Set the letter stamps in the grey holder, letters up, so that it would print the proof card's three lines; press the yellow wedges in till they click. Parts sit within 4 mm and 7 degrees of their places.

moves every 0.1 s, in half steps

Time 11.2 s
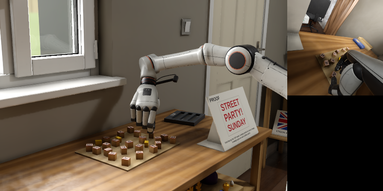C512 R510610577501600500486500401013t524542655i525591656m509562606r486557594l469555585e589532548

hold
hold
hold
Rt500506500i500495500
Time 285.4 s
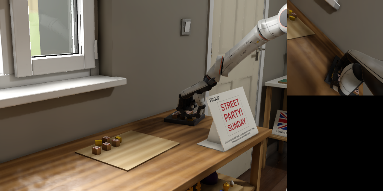C512 R556611631499600500411499546000t524557652i527572654m509562597r486557586l470557578e630496541

Rm500500496r500501496l500501497
R506544494m500500496r500501496l500501497
Rm500501496r500501497l500501497
Rr499501497
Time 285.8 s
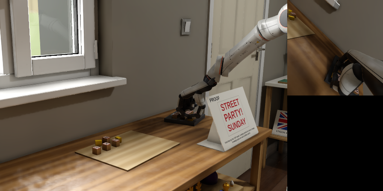C512 R557611631499600500411499546000t525557652i529572653m509562591r486559582l469558574e630496541

Rm500502498r499502498l500501498
hold
R504534493r500502499
R504514493
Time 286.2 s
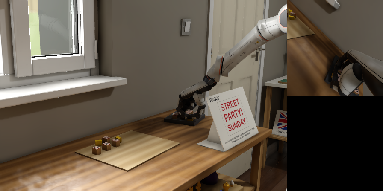C512 R557611631499600499411500546000t525557652i529572653m509564589r486561580l469559572e630496541

R504496493t501509498i500492498m500500501r500500501l500500501
R503480494t500499500i499501500m500498507r500497504l500500504
R501468496t500489501i498513501m500497511r500499507l501497509
R498464496t500485502i498518501m499500509r500498508l502497510
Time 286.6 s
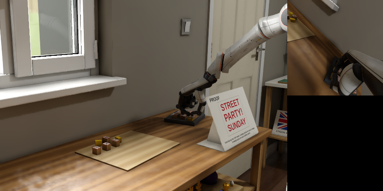C512 R557606630500600499411500546000t525551654i527580656m509561598r486559585l469557579e631495539

R484470485500502500500t500488501i497514501m499500509l501498507
R464476468500506500500r500500503l501499504
R442482448500506500500r500500503
R426488433503508500500r500500503
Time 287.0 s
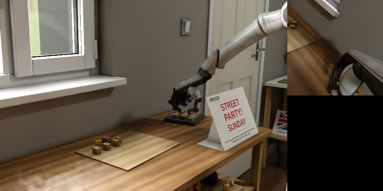C512 R547602622500600499413500549012t525542655i525590656m509562605r486558591l470555584e630493534

R419494426503510500500
R416496423501510501500r500499502
R416498423500510500500r500499502
R416498423500512500500
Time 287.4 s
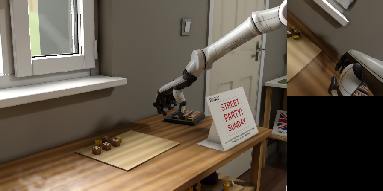C512 R529601606500600499417501556012t525542655i525590656m509562605r486557594l470555584e625491527

R416496426501512501500
R415498424501512501500
R417498424500512503500
R419500423500510503500
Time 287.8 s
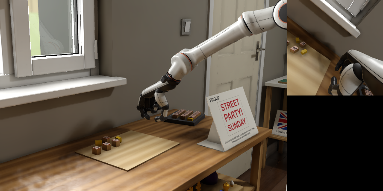C512 R510602589500600500423500564012t525543655i525590656m509562605r486557594l470555584e618492522

R417498424501510501500
R415498424500512500500
R416500426500510500500
R417504424501510501500
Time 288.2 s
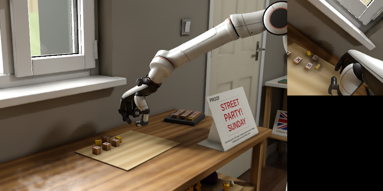C512 R491602573501600500429501570012t525543655i525590656m509562605r486557594l470555584e607497518

R428512434501508501500
R441520446500506503500
R462524467499504501500
R484522485
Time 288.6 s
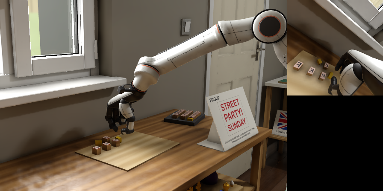C512 R479606563501600500432500573012t525543655i525590656m509562605r486557594l470555584e598503515

R497514494
R501504499500500503500
hold
hold
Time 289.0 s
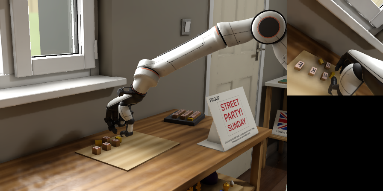C512 R479608562500600500432500573012t525543655i525590656m509562605r486557594l470555584e597503514

hold
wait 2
R504500504
hold
hold
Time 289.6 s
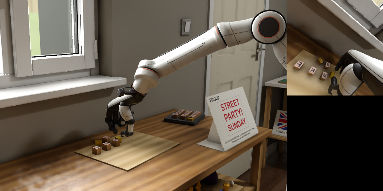C512 R479608563500600500432500573012t525543655i525590656m509562605r486557594l470555584e597503515

hold
R499506499
R496516499499502501500
R496518499
R500512500
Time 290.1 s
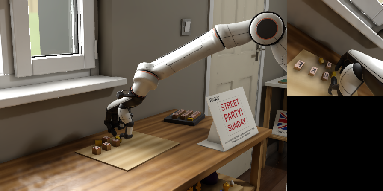C512 R478610563499600499433500574012t525543655i525590656m509562605r486557594l470555584e596505515

R503506500500500500500
hold
hold
Rt499505500i500495500
hold
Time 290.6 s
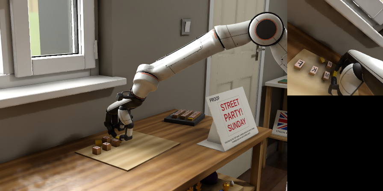C512 R478612563499600499433500574011t525544655i525590656m509562605r486557594l470555584e595505515

Rt500504500i500495500
Rt500498500i500499500
Rt501501498i501496498m500500499r500500499l500500499
Rm500500497r500501497l500501497
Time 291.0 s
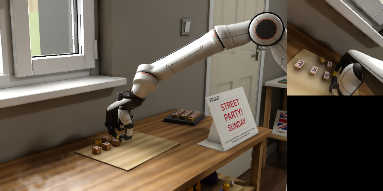C512 R478612563499600499433500574008t524545655i525587657m509561605r486557594l470555584e595505515

R501492501t501503499i501496498m500500496r500500496
R501484501t500504499m500501496r500501496l501501497
R501470501i500496499r500501497l501500497
R503458500t500505499m500500497r500501497
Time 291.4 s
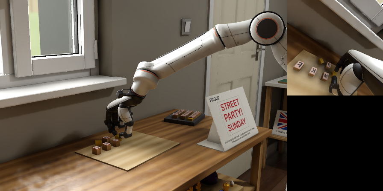C512 R478609563499600499433500574007t524546654i526585656m509562600r486558589l470557580e596504515

R503460500t501506498i501495498m500500497r500501497l500500498
R500478500t501507498i501494498m500500497r499501497l500501498
Rt501508497i501493497m500500498l500501498
Ri501492497m500500498r500501498l500501498
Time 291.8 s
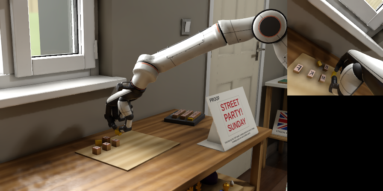C512 R478604563499600499433500574006t524546655i525585657m509562596r486559585l469557578e598503514

R503498500
R509494505t501510496i502491496m500501498r500501498l501500498
R516488515500498500500i502490495m500501498r499501498
R529484530500496500500
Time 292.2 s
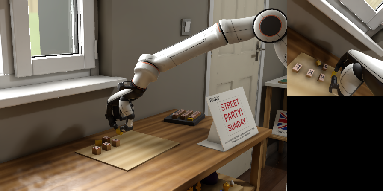C512 R480603564500600499432500574007t524546655i526585657m509563594r486560583l470558575e599502515

R545486546500494500500t501512495i501489495m500500498r500500498l500501499
R563490565497492500500
R576494577497490500500t501513494i502488494m500501497r500501498l500501498
R581496586497490500500
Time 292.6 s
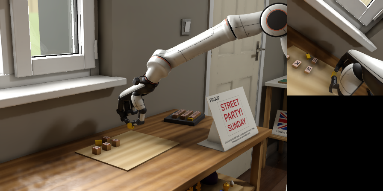C512 R492601577500600499428501569007t524546655i525585657m509563591r486560582l469559574e607497519

R584498588500488500500
R584498588500488500500m500500499r500501498
R584498586499488499500
R583496587499488499500
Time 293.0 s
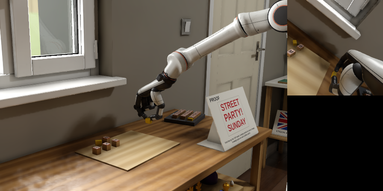C512 R510601596500600498422501562007t524546655i525585657m509564590r486561580l469559573e616494525

R583498587499488499500
R584500586499488499500
R586500587499486499500
R584500586500486500500
